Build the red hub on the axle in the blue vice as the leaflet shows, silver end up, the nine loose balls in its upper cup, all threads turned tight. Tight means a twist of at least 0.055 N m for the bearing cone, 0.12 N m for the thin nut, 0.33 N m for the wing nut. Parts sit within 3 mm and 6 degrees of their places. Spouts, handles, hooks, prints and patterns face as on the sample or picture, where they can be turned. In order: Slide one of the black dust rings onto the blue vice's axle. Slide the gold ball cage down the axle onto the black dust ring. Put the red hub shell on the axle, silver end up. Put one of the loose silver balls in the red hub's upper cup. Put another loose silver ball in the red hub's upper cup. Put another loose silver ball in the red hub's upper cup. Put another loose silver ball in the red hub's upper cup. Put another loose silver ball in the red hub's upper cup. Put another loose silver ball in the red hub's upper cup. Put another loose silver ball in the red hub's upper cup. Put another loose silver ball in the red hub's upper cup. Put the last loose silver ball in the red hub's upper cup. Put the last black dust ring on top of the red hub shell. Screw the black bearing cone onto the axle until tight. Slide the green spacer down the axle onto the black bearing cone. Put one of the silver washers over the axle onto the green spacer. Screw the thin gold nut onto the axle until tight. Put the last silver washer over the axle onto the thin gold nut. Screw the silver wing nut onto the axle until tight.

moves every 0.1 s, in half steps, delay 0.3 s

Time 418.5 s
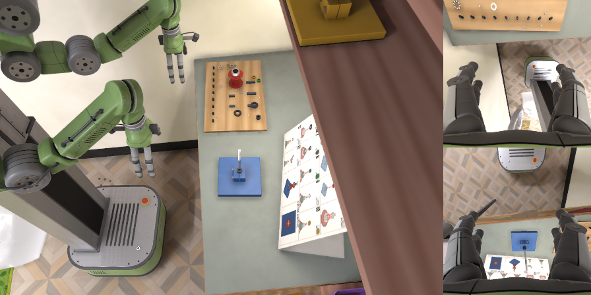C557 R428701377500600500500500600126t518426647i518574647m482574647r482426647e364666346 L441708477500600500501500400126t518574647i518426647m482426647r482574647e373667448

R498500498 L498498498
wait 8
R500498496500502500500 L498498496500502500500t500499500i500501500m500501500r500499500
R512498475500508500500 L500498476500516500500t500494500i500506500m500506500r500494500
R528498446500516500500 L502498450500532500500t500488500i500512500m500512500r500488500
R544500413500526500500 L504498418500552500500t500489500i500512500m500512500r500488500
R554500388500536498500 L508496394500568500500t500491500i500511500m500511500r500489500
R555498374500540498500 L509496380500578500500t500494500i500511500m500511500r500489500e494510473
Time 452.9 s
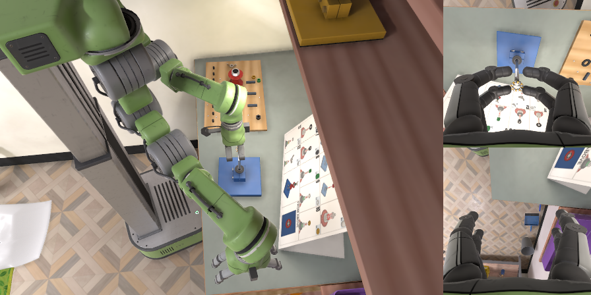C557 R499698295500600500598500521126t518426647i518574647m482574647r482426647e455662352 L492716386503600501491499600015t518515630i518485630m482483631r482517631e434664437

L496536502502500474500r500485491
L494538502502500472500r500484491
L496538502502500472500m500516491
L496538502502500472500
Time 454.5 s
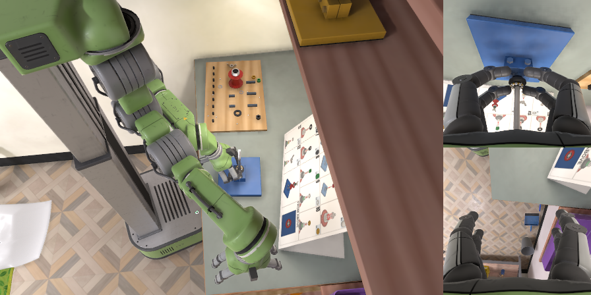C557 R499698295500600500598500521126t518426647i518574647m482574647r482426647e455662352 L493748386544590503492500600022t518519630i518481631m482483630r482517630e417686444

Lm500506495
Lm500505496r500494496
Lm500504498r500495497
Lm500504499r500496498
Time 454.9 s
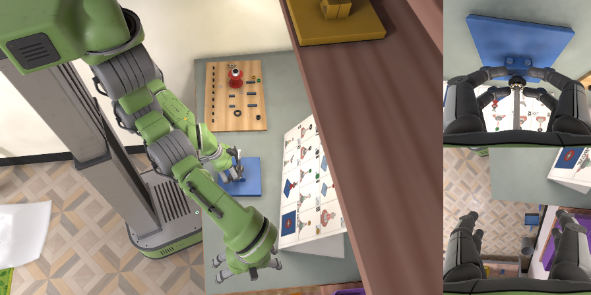C557 R499698295500600500598500521126t518426647i518574647m482574647r482426647e455662352 L493749386544590503492500600029t518523630i518478631m482483627r482518627e417686444

Lm500503500r500497499
Lm500502500r500498500
Lm500501501r500498501
L498498502m500500501r500499502
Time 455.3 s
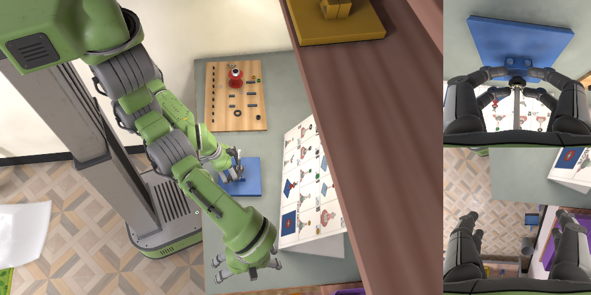C557 R499698295500600500598500521126t518426647i518574647m482574647r482426647e455662352 L493748386544590503492500600029t518523630i518478631m482483627r482517627e417686444

Lm500499502r500500502
Lm500497502r500501502
L498496502m500496502r500503502
Lm500496501r500504501
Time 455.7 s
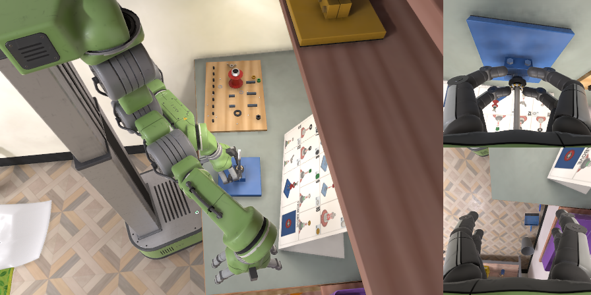C557 R499698295500600500598500521126t518426647i518574647m482574647r482426647e455662352 L493748386544590503492500600029t518523630i518478631m482483628r482517629e417686444

hold
Lr500503500
hold
L492496501t500503500i500497500m500496500r500504500
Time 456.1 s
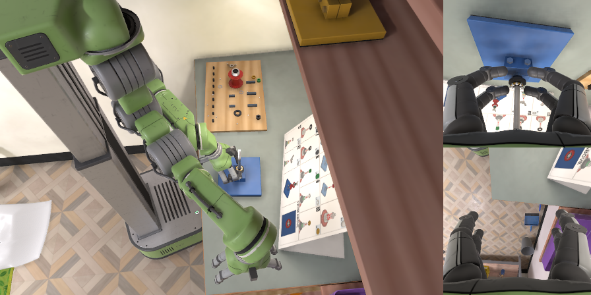C557 R499698295500600500598500521126t518426647i518574647m482574647r482426647e455662352 L493748386544590503492500600029t518523630i518478631m482479630r482520630e417686444

L473486506t500504500i500496500m500495500r500505500
L457476519i500496500m500496500r500504500
L456474555500500502500
L463478592499500508500
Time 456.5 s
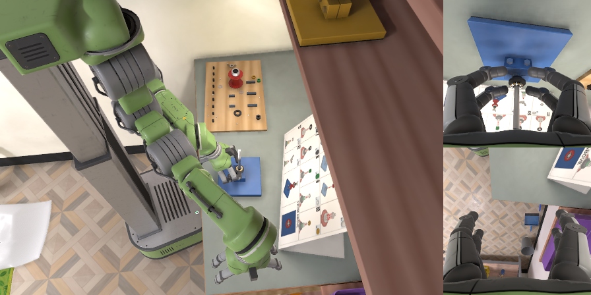C557 R499698295500600500598500521126t518426647i518574647m482574647r482426647e455662352 L492748386544590503492500600031t518524630i518477631m482477631r482523630e417686444

L479484619501500512500
L497488630501500514500
L506490633499498516500
L510492631499498516500
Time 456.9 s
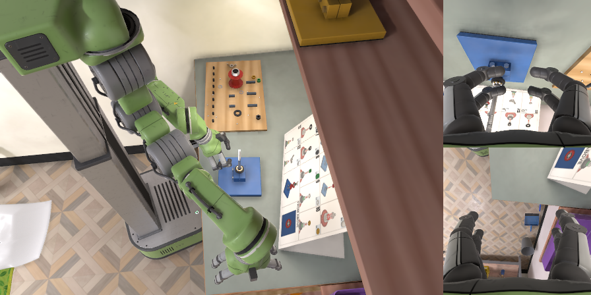C557 R499698295500600500598500521126t518426647i518574647m482574647r482426647e455661352 L484743400541591503492501600037t518527630i518474631m482474631r482526631e409688455

L512492631501500516500
L514492631501500518500
L514494633501500518500
L516494634501498518500
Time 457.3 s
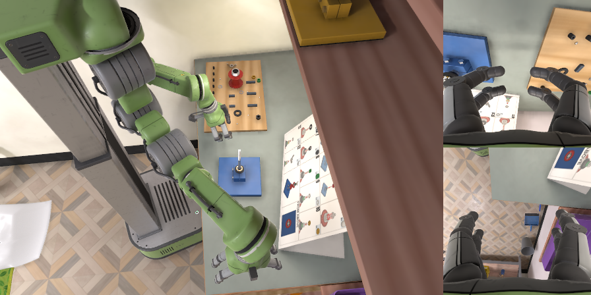C557 R499698295500600500598500521126t518426647i518574647m482574647r482426647e455662352 L484741424531595502492501600037t518527630i518474631m482474631r482526631e402689467

L518494632501498518500
L520492632501500518500
L520494632501500516500
L520494632501500516500
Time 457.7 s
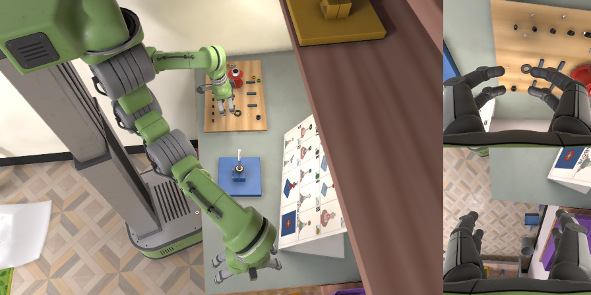C557 R499698295500600500598500521126t518426647i518574647m482574647r482426647e455662352 L487740452519598501492501600037t518527630i518474631m482474631r482526631e401688471

L521494630501500514500
L519494620501498510500
L513494593502498506500
L507496563502500504500
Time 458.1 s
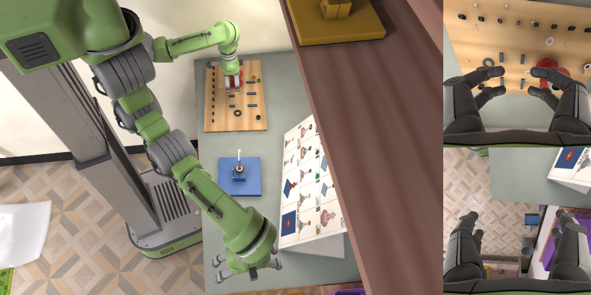C557 R499698295500600500598500521126t518426647i518574647m482574647r482426647e455662352 L492738483505600499492501600037t518527630i518474631m482474631r482526631e411685474

L502498530
hold
hold
hold
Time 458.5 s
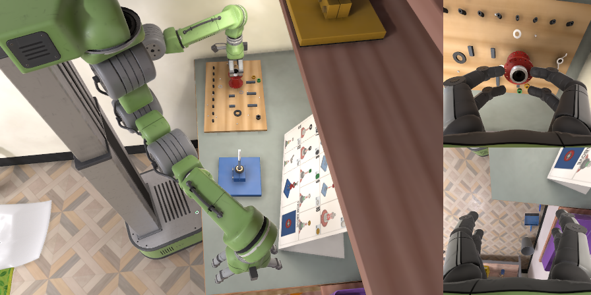C557 R499698295500600500598500521126t518426647i518574647m482574647r482426647e455662352 L494738500500600499492501600037t518527630i518474631m482474631r482526631e420683480

hold
hold
L500500502
hold
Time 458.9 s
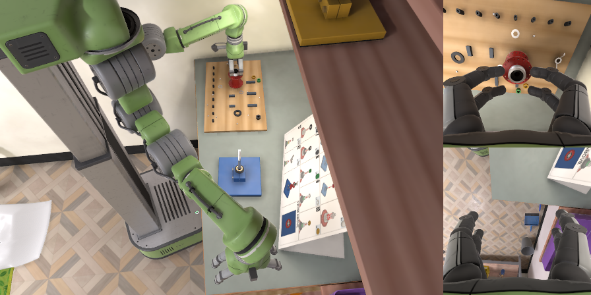C557 R499698295500600500598500521126t518426647i518574647m482574647r482426647e455662352 L494738500500600500492500600037t518527630i518474631m482474631r482526631e420683480

hold
L498516500
L498532500t500496500i500503500m500503500r500497500
L498532500t500490500i500508500m500508500r500492500
L498522502t500487500i500512500m500512500r500488500
